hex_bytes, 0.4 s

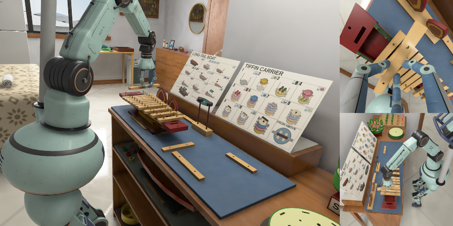R -113 319 1301, 1 100 -1, 67 -1 -74, 29, tips 0 -24 147, 19 12 147, -19 12 146. Base. Camera 501, 2 34 94, 100 -7 0

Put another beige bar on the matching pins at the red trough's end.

79D4288CB80A7FDA1CE56800800800800800800800800800800800800
